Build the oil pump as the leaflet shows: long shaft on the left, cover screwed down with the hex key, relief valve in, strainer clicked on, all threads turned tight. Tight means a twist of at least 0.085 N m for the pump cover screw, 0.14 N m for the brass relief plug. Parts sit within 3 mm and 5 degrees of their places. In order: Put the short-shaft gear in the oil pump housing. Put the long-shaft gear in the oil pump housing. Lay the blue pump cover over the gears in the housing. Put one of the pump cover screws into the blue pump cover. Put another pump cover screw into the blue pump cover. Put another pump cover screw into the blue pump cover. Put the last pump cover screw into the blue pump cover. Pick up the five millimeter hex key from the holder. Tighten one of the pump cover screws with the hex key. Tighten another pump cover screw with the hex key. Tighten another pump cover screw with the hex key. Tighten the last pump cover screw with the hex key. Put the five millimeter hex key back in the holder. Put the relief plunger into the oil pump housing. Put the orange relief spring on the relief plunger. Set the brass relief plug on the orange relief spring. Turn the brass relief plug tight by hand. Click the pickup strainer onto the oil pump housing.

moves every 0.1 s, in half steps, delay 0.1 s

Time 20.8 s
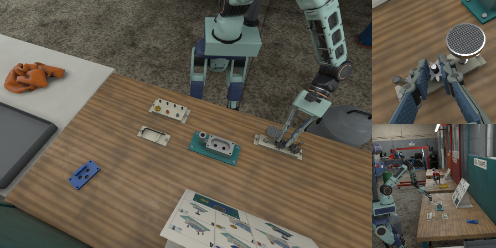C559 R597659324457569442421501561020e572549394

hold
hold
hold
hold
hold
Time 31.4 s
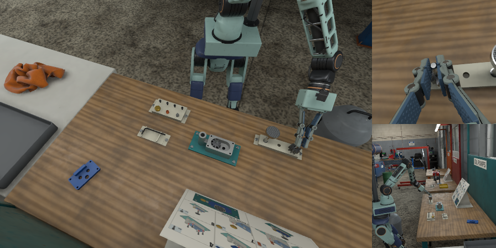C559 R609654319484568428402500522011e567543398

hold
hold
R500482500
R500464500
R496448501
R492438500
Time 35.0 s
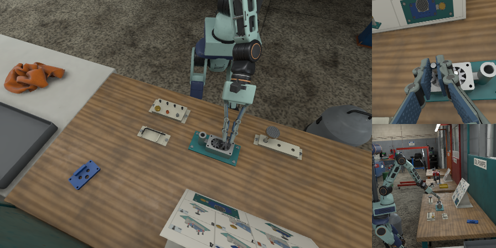C559 R540646321484568429402500522011e531529421

R500508500
R500508500
R500510500
R500510500
R499510502
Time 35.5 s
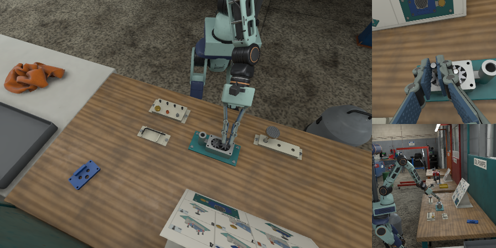C559 R539649321484568429402500522011e529531419

R499510502
R500510500
R500510500
R500508500
R500506500
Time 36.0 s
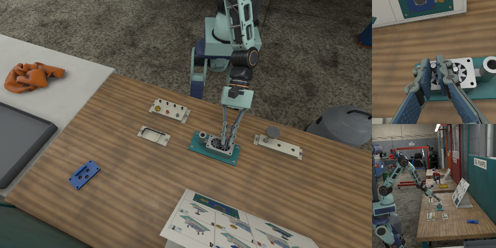C559 R539652321484568429402500522011e527533416

hold
hold
R500500500
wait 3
R500500500500500500511
hold
hold
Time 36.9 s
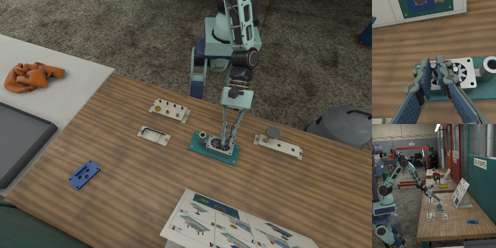C559 R539652321484568429402499522013e527533416

hold
R499498502
R502482513
R505464524
R506448529
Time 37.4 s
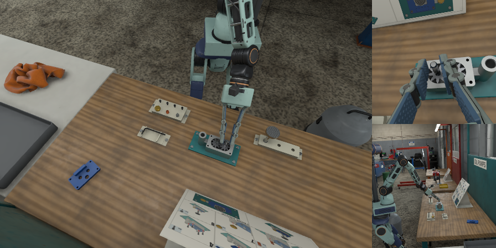C559 R540649323484568428402500522022e528532418

R506440523
R504446514
R503458505
R501478498
hold
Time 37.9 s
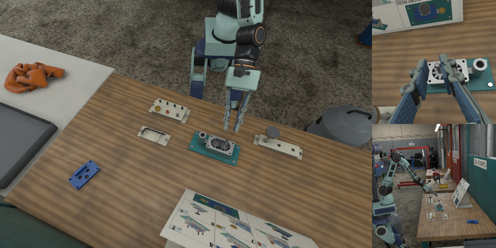C559 R541636327484568428402500522022e538522432

hold
hold
hold
B501495500
B503487500
B505480500
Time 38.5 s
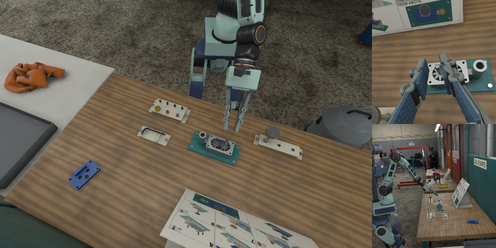C559 R541636327484568429402499522022e538522432

B506480500
B505485500
B502493500
hold
hold
